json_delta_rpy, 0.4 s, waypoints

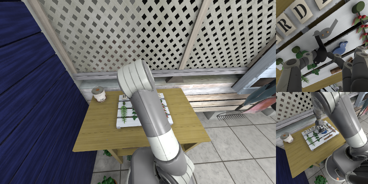R 554 51 110, -1 0 -100, -58 -82 1, 33, tips 0 -30 176, 30 112 167, 0 26 178, -30 113 166. Base. Camera 21 152 811, 70 -4 -71, -6 -100 0

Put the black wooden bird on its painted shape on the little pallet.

{"arm": {"position": {"x": 38.8, "y": -36.9, "z": -6.9}, "rotation": {"roll": -0.2, "pitch": -0.9, "yaw": -44.6}, "grip": 0.12, "thumb": {"thumb_x": 0.0, "thumb_y": 2.9, "thumb_z": -0.7}, "index": {"index_x": 0.0, "index_y": 5.4, "index_z": -5.0}, "middle": {"middle_x": 0.0, "middle_y": -4.3, "middle_z": -1.0}, "ring": {"ring_x": 0.0, "ring_y": 0.6, "ring_z": 0.1}}}
